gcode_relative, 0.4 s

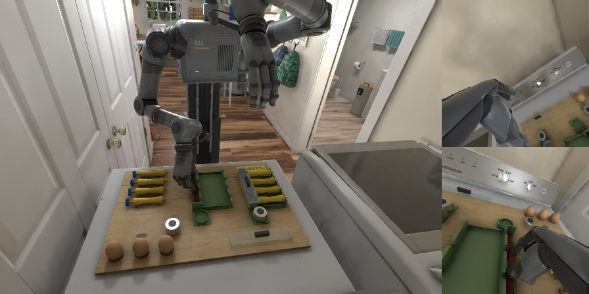R 485 -163 961, 5 27 -96, 86 -50 -9, 2, tips 16 33 123, 25 58 124, 6 45 63, -14 43 56. L 605 -37 1359, 0 0 -100, -100 0 0, 96, tips 17 13 122, 29 -106 123, 6 -107 125, -18 -107 121. Base. Camera 1093 -257 1546, -80 25 -55, 27 96 5

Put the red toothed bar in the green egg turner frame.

T1 G91 G1 X0.0 Y0.0 Z0.0 A0.0 B0.0 C0.0 S7.5
T1 M100 (thumb) -1.0 -7.8 1.0
T1 M100 (index) 0.7 8.2 1.0
T1 M100 (middle) 0.0 0.0 1.1
T1 M100 (ring) -0.1 -0.5 1.1
